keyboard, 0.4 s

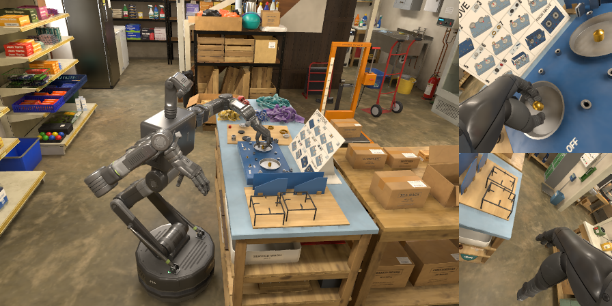R -119 719 1005, 0 100 0, 97 0 -26, 96, tips 15 -12 123, 21 106 124, 4 106 125, -13 107 122, -28 104 102. L 227 891 1684, -1 100 0, -98 -1 22, 20, tips 16 -30 124, 23 -64 125, 6 -65 125, -10 -40 65, -21 -39 59. Base. Camera 962, 2 49 87, 100 -3 0

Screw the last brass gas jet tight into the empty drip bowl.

R> f1 s1 L> d1 s1 q16 x20 thumb 1 -14 -5 index -1 7 -2 middle 0 7 -3 ring 0 0 -5 little 0 -2 -3
